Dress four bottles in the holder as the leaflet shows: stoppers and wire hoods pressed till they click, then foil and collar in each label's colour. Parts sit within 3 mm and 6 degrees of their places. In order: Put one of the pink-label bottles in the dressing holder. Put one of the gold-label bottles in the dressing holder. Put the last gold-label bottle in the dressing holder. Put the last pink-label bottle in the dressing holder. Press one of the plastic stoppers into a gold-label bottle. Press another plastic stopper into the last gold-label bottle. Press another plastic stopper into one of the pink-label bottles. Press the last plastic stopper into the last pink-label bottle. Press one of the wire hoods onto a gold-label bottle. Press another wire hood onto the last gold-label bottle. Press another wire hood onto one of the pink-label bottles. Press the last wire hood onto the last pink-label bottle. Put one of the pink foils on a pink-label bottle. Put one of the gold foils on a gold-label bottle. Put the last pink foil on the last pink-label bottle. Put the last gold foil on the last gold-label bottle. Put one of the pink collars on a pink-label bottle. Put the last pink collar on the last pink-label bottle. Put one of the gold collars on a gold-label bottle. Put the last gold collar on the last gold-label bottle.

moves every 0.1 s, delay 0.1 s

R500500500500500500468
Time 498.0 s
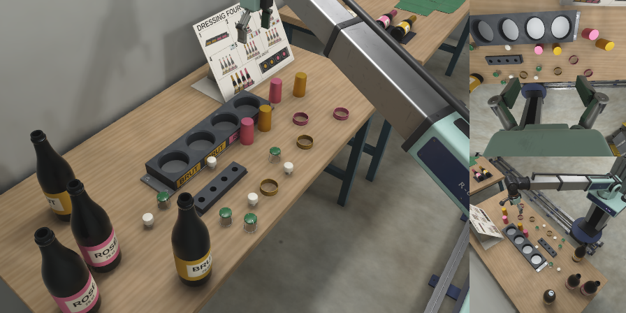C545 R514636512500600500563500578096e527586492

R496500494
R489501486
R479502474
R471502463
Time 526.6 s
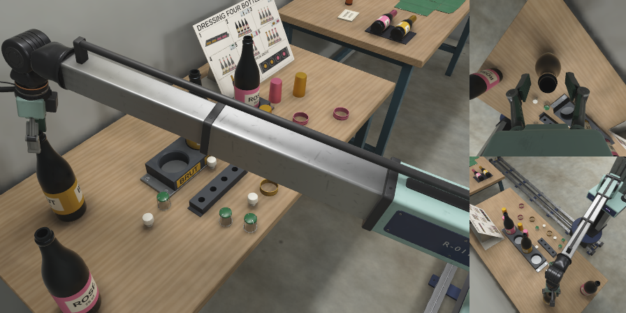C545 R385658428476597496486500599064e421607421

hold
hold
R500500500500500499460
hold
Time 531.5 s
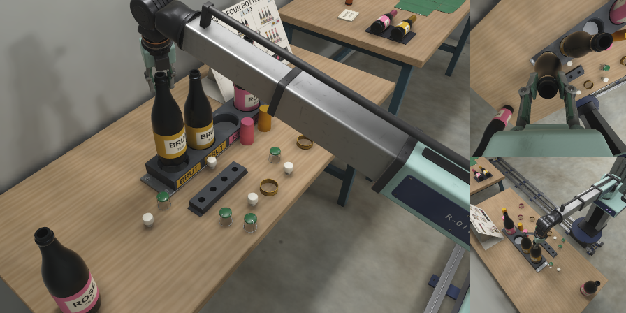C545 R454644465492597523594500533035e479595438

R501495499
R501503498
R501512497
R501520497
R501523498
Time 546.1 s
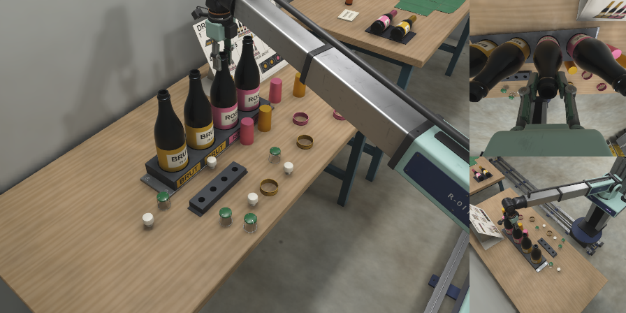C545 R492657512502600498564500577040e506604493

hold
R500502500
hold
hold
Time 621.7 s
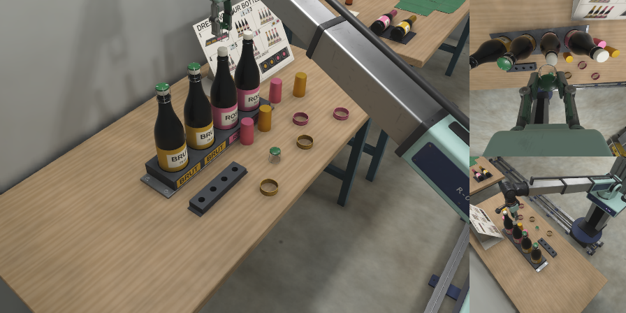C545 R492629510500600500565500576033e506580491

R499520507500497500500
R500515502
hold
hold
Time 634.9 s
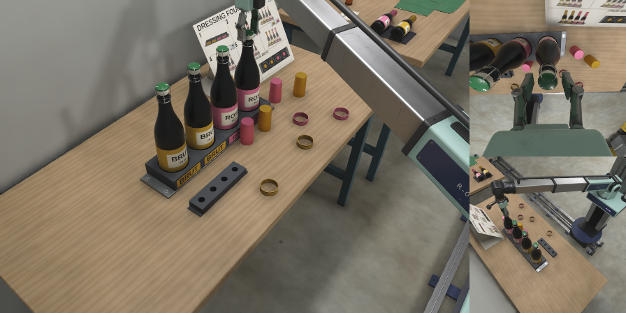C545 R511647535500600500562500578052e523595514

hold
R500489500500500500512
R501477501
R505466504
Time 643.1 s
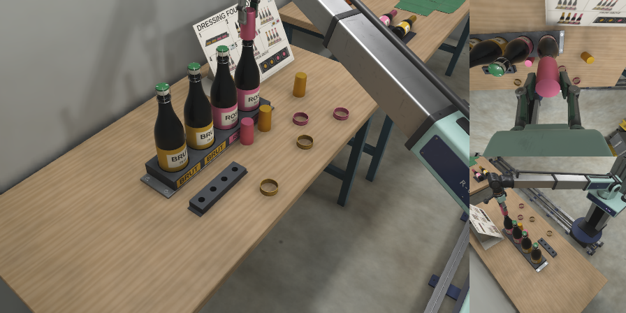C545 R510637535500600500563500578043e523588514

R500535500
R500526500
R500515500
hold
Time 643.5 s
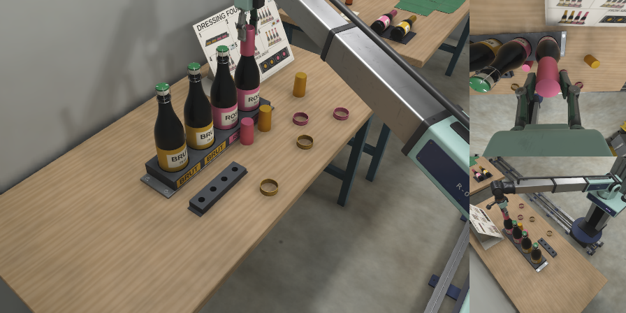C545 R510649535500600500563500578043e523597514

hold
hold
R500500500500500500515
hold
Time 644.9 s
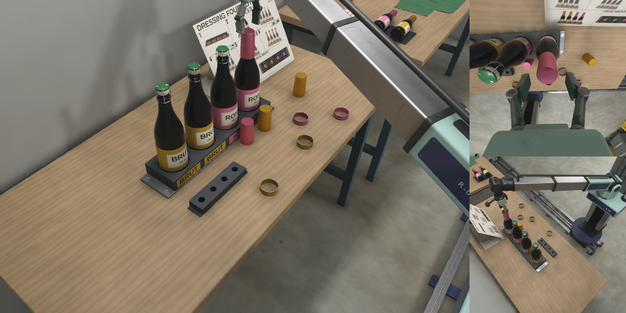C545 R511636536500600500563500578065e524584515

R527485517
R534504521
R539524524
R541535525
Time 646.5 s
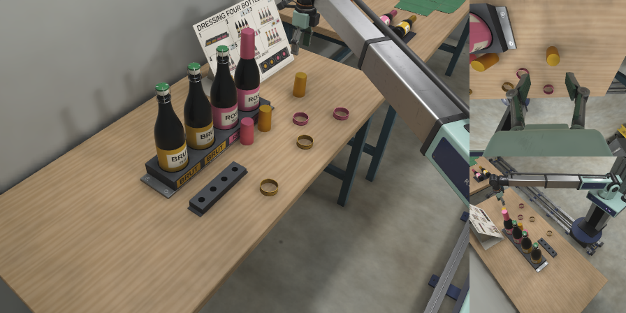C545 R559680565500600500563500578065e567627542

R505542503
R502530501
R500516500
R500507500
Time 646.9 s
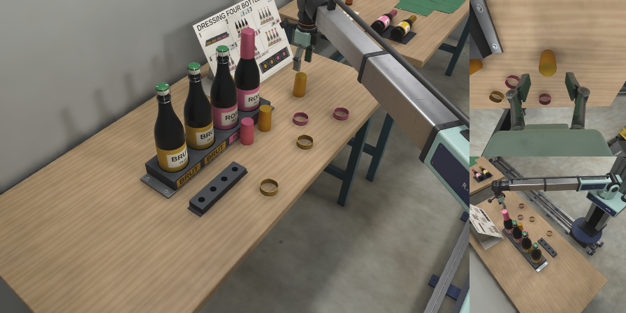C545 R561694566500600500563500578065e568638542

hold
hold
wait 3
R500508500
R500517500
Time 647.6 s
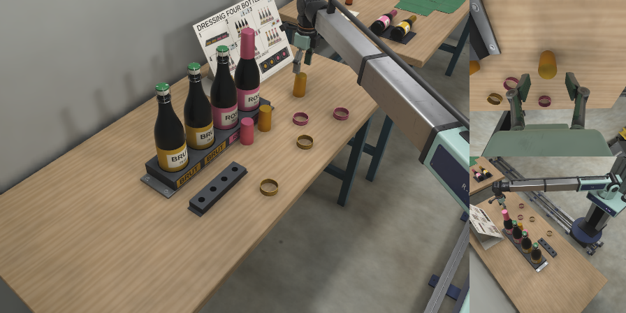C545 R561695566500600500563500578065e568639542

R500528499
R500532499
R500528499
R500521500
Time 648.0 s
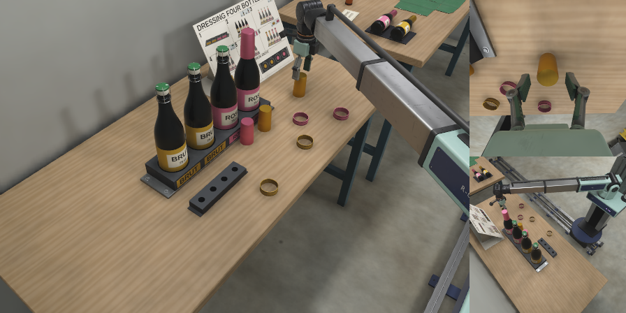C545 R561705566500600500563500578065e568648542

R500512500
hold
R500501500
R500500500500500500475
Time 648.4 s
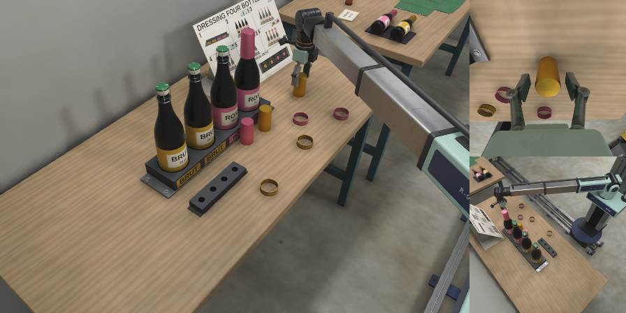C545 R561709566500600500563500578065e568651542

hold
hold
hold
hold
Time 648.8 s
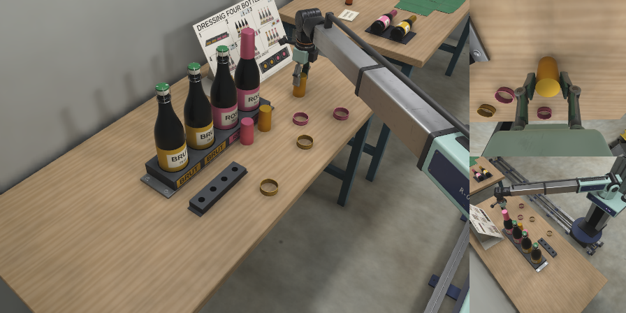C545 R561709566500600500563500578044e568651542

hold
R500500500500500500494
hold
hold
R499488499
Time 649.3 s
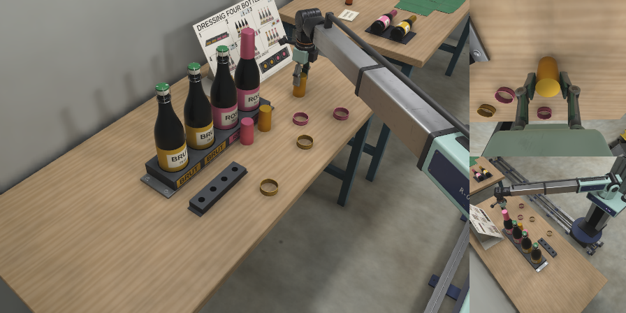C545 R561709566500600500563500578044e568651542

R497476497
R490463488
R482458477
R474457467
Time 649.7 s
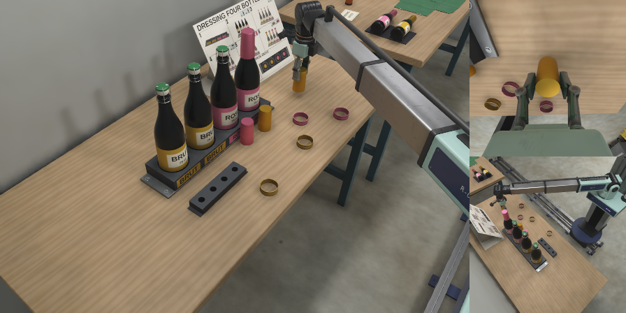C545 R558698563500600500563500578044e566641539

R470458461
R467460458
R466460457
R466460457
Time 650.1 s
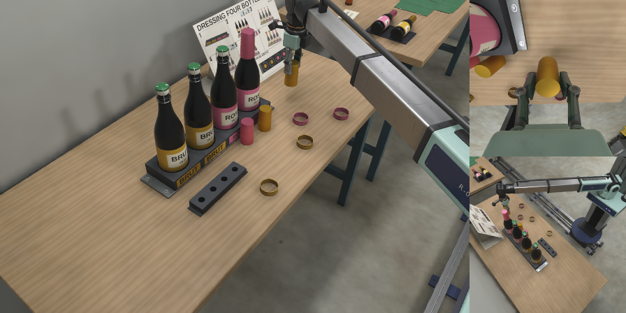C545 R547684549500600500563500578044e556628525

R466460458
R466461458
R466461457
R466461457
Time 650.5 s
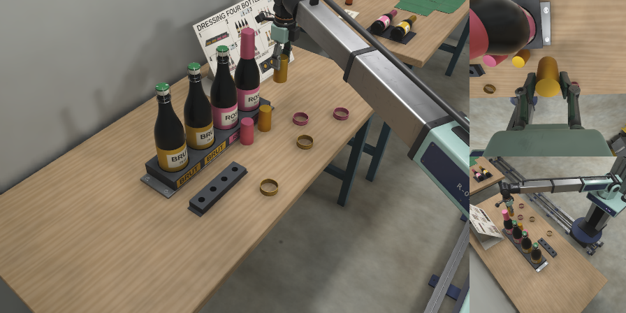C545 R535670534500600500563500578044e546616511

R466461457
R466460458
R466460457
R466460458
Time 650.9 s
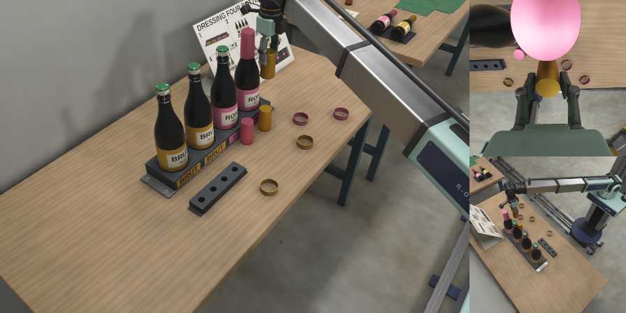C545 R523656519500600500563500578044e535603497

R465461457
R464461459
R463462460
R459462464
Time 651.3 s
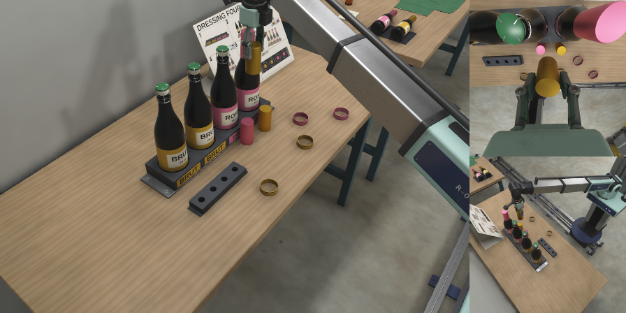C545 R510642504500600500563500578044e524591484

R454464467
R450465473
R446468477
R444469482
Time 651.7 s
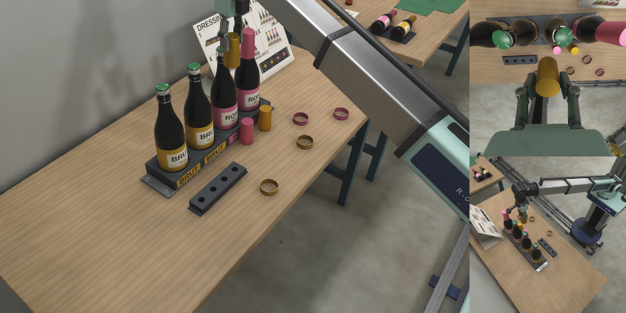C545 R493629494500600500563500578044e509580476

R445473485
R452481489
R462491491
R476503494
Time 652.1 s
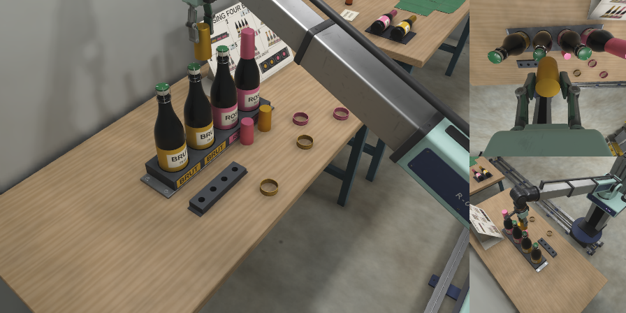C545 R476622489500600500563500578044e493573472

R487512497
R495512499
hold
hold
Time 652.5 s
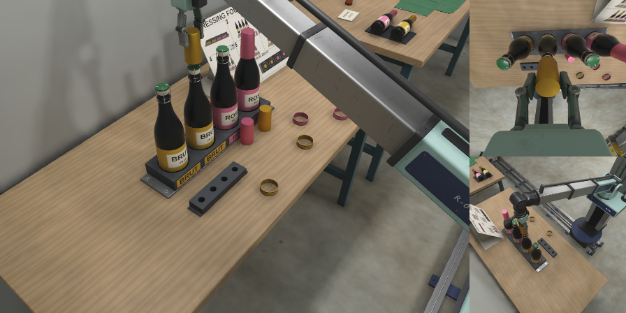C545 R473625489500600500563500578044e490576472

hold
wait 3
R500510500
R500521500
R500533500
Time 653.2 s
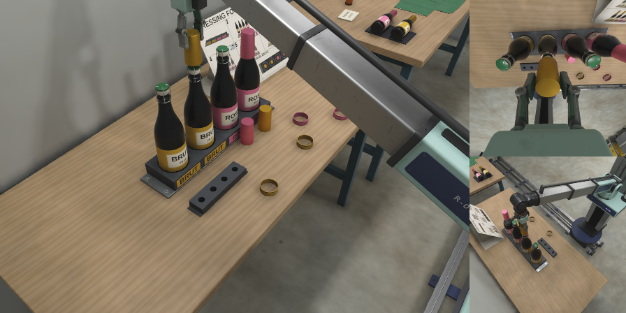C545 R473628489500600500563500578044e490579472

R500539500
R501542500
R500542500
R500535500
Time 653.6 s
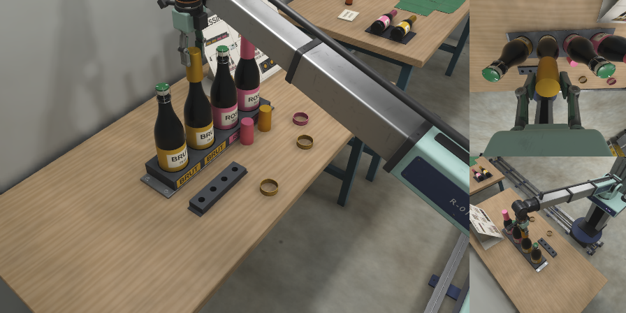C545 R473642489500600500563500578044e490591471

R500526500
R500515500
hold
hold
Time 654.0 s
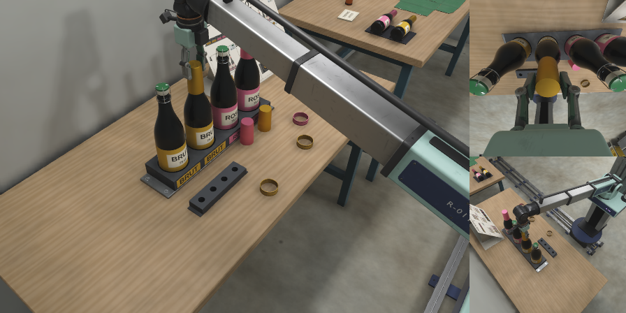C545 R473649489500600500563500578044e490598471

hold
R500500500500500500514
hold
hold
hold
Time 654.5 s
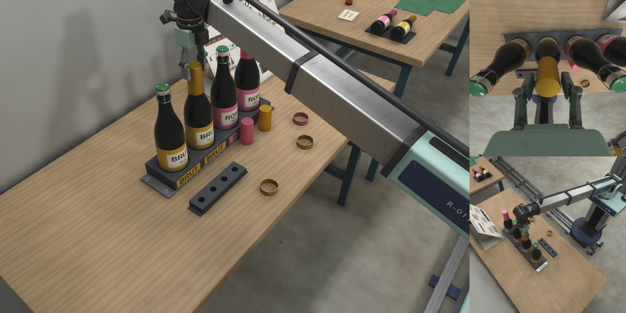C545 R473649489500600500563500578058e490598471

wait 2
R500488500
R501475500500500500506
R505461501
R511457503
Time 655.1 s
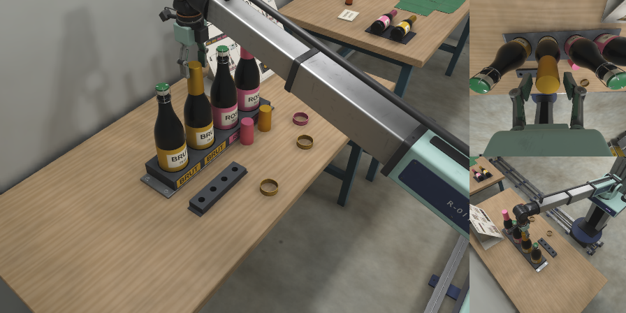C545 R473644489500600500563500578059e491591471

R523467508501500501500
R536484512
R548503516501500502500
R555517518501500502500
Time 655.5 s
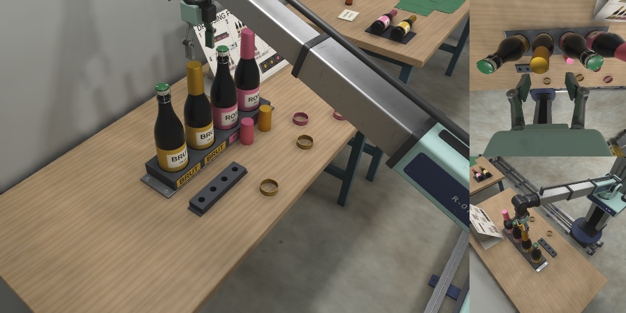C545 R482634491499600501563500578064e501585474

R557529519502500502500
R555537518502500502500
R547546515502500502500
R538554512502500502500
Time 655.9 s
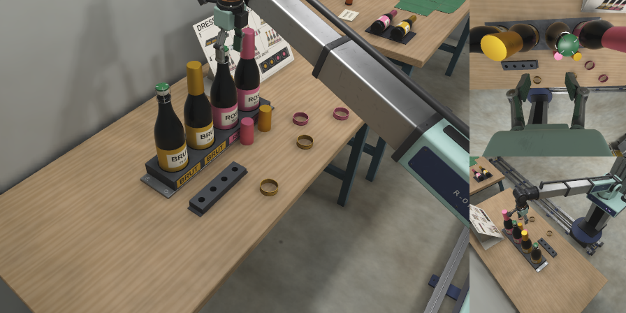C545 R501644498496600503563500578064e520596477

R526561509502500502500
R515565505502500502500
R507568503502500502500
R502569501502500502500
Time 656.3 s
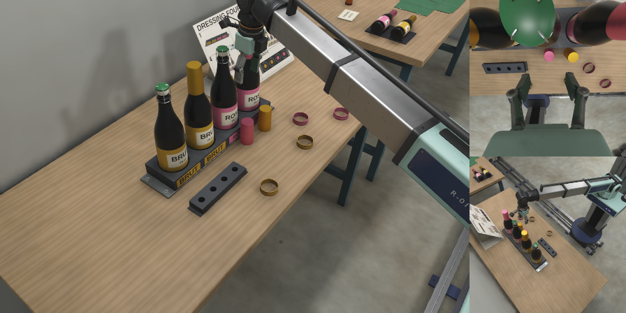C545 R510666501493600505562500578064e528616478

R500566500502500502500
R500560500
R500548500501500501500
R500535500501500501500
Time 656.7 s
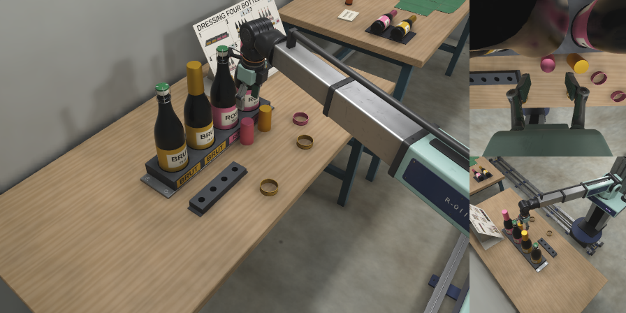C545 R510689501491599507562500578064e529635477

R500519499
hold
hold
hold
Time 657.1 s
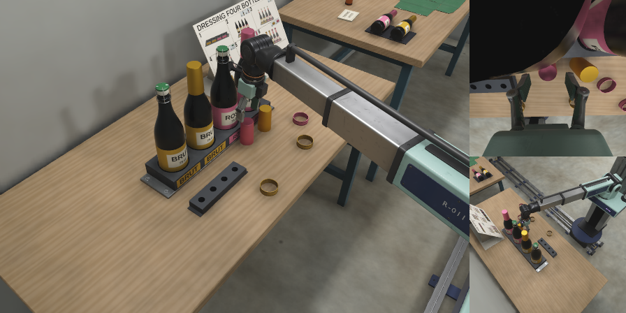C545 R510695501491599508562500578064e530639476

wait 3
R500508500
R500518500
R500528500
R500532500
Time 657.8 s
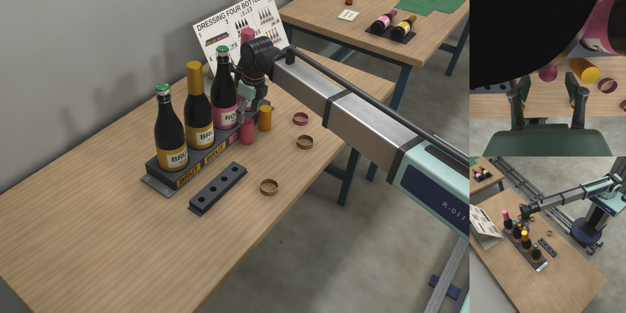C545 R510699501491599507562500578064e530643476

R501528500
R501521500
R500512500
R500505500
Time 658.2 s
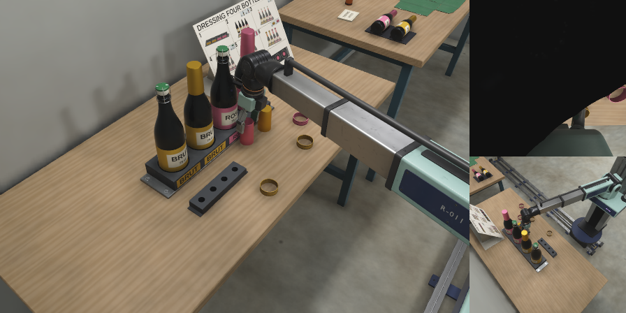C545 R510708501491599507562500578064e530651476

hold
R500500500500500500475
hold
hold
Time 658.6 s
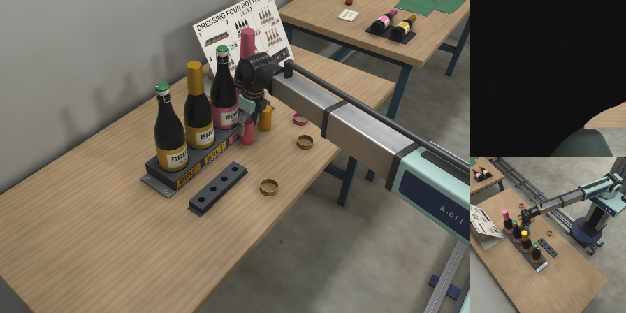C545 R510709501491599507562500578058e530651476

hold
hold
hold
R500489500500500500494
R500477500
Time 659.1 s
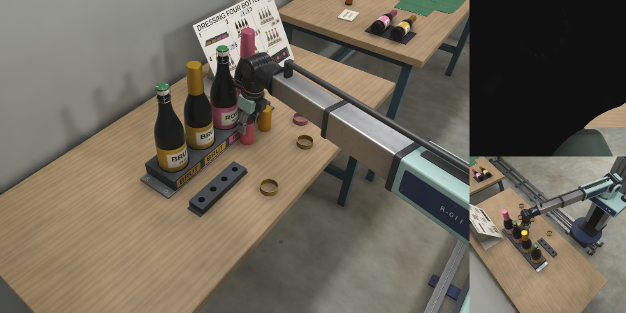C545 R510708501491599507562500578044e530650476

R500460500
R500449500
R500441500
R500437500
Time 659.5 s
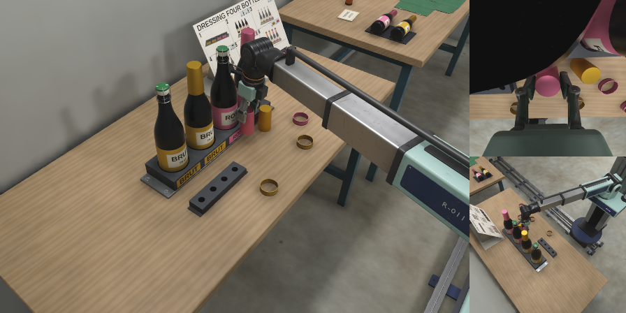C545 R510692501491599508562500578044e530636476

R500436500
R500435500
R500435500
R500435500
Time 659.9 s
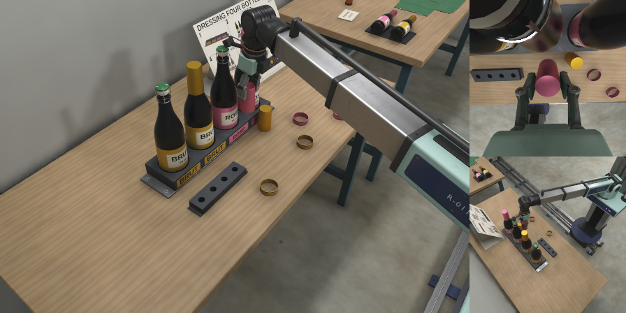C545 R510669501490599508562500578044e530616476

R500436500
R500436500
R500436501
R498436502
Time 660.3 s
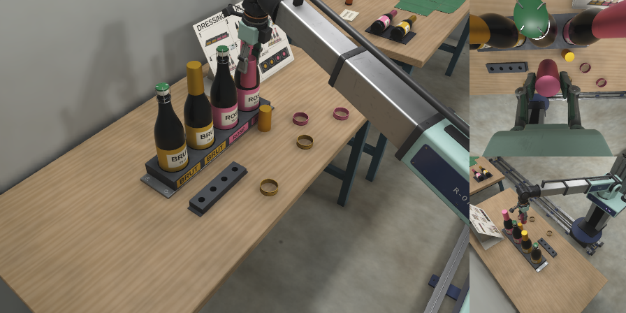C545 R510646501491599508562500578044e530596477

R490439506
R480444511
R468455518
R461467523
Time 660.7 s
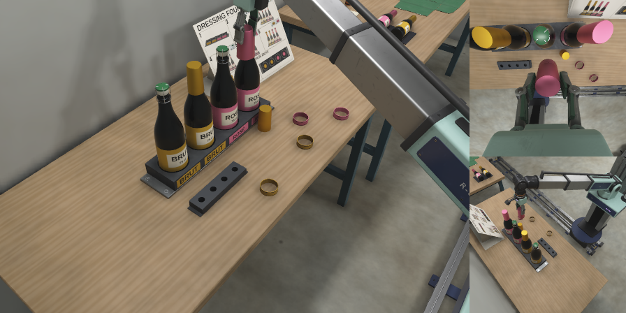C545 R505626504491599508562500578044e524578481

R462481523
R468494519
R479506512
R488513506
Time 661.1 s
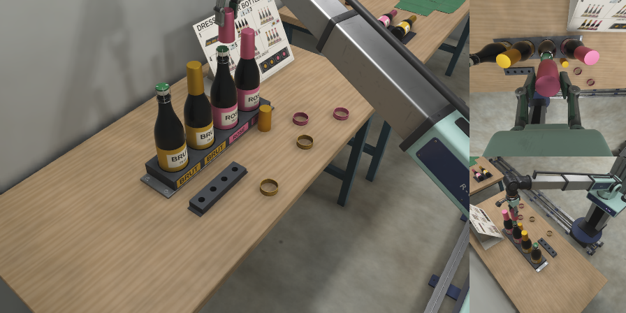C545 R493622511491599507562500578044e513574488

R495511502
hold
R500502500
hold
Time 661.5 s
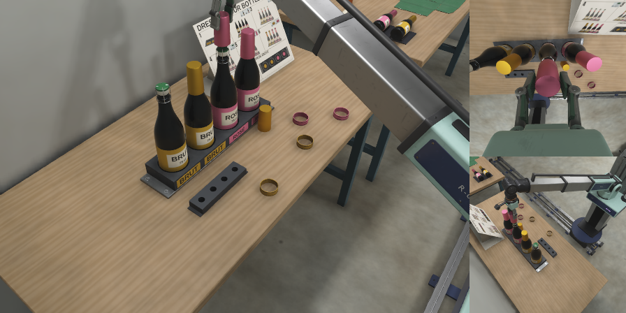C545 R492625511491599507562500578044e511576488

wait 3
R500511500
R500522500
R500534500
R500539500
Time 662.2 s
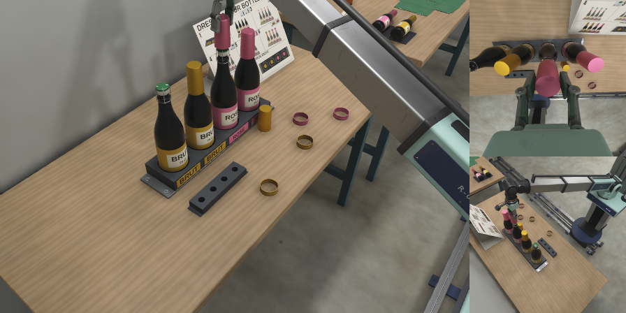C545 R492630512491599507562500578044e512582488

R501541500
R500541500
R500535500
R500527500
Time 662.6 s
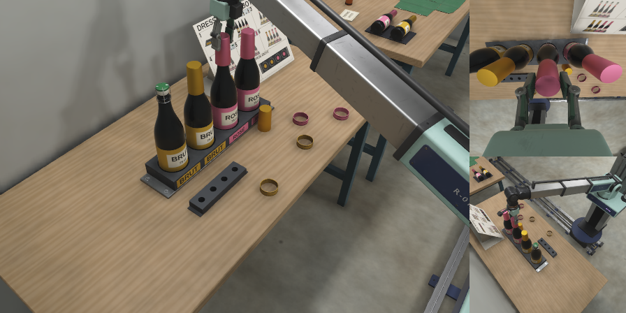C545 R492644512491599507562500578044e512595488

R500515500
hold
hold
hold
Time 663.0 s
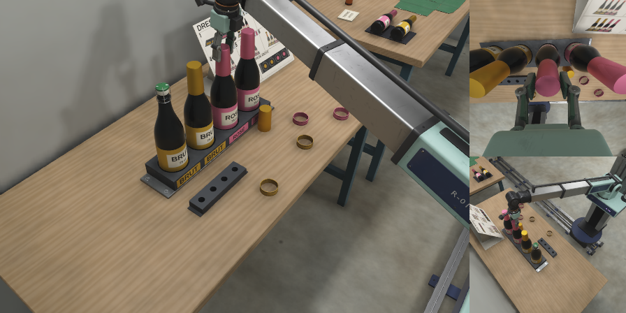C545 R492649512491599507562500578044e512598488

R500500500500501500514
hold
hold
hold
hold
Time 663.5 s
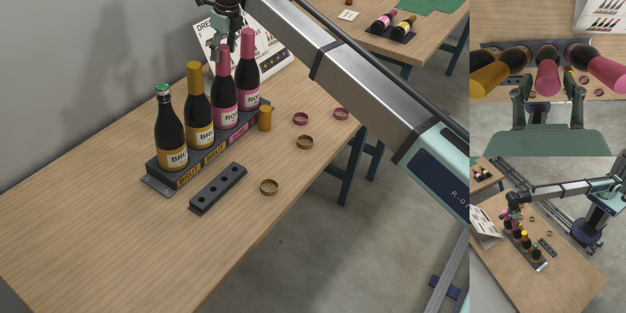C545 R492649512491599508563500578058e512598488

hold
R500489500
R501476500500499500506
R504462500500498500500
R509458501499497499500
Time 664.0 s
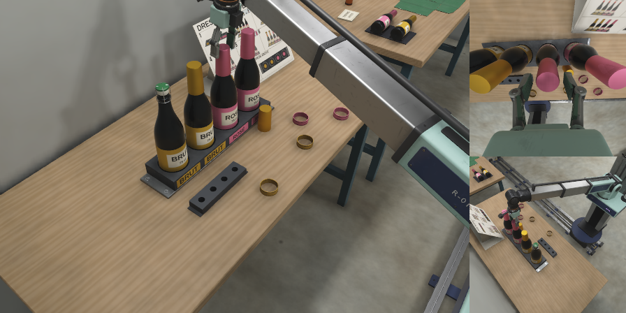C545 R492643512491599508562500578059e512592488

R520467504499496499500
R532483506499495499500
R545503508499493498500
R553518510499492498500
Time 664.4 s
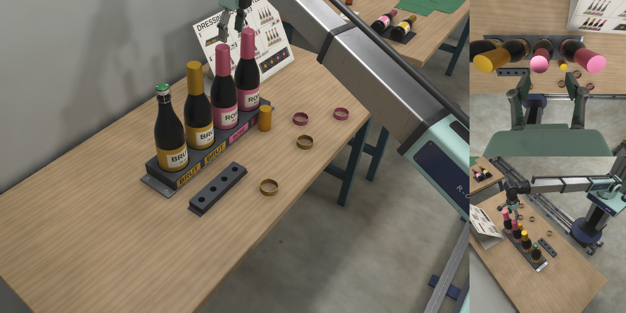C545 R502635513491599506558500582064e521585490

R555531510498491497500
R552540510498490497500
R542549508499490497500
R532557506499490497500
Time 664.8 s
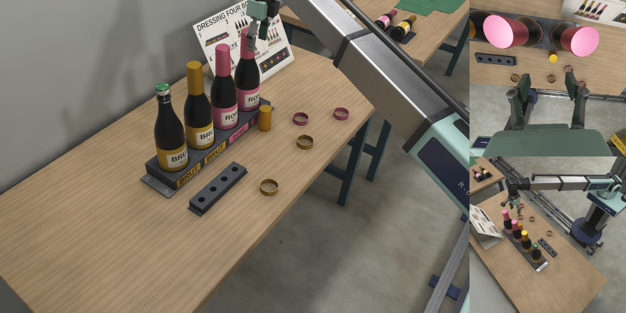C545 R520648517494600503548500588064e536597494

R520562504499490497500
R511565502499490497500
R504566500499491497500
R501566500499491497500
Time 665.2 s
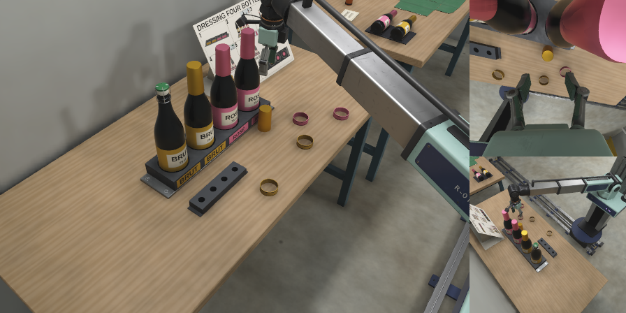C545 R525670518497600501537500593064e539616495

R500563500499492498500
R500558500500493498500
R500546500500495499500
R500533499500496499500
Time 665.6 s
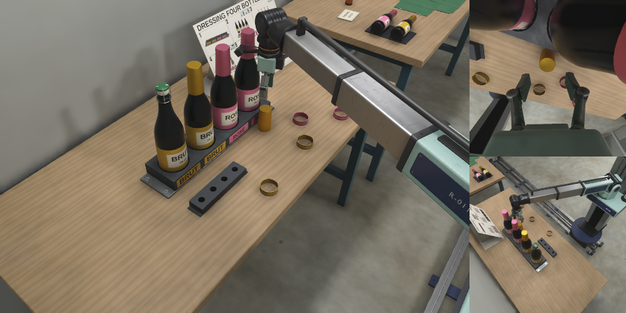C545 R525691518500600500528500596064e538635496

R500518500
hold
hold
hold
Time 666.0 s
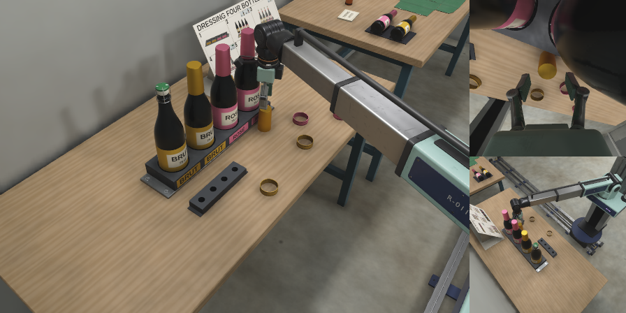C545 R525695518500600500527500596064e538639496

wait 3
R500508500
R500518499
R500527499
R500531499
R500528500
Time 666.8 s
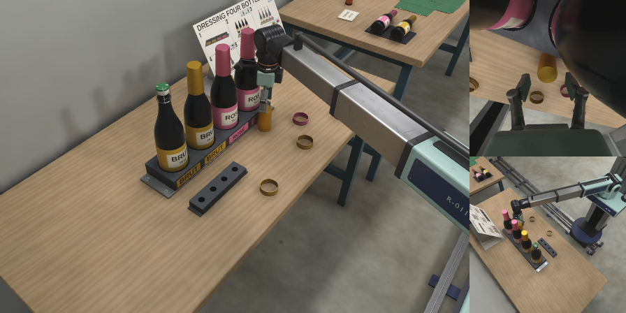C545 R525702517500600500527500596064e538645496

R500522500
R501513500
hold
hold
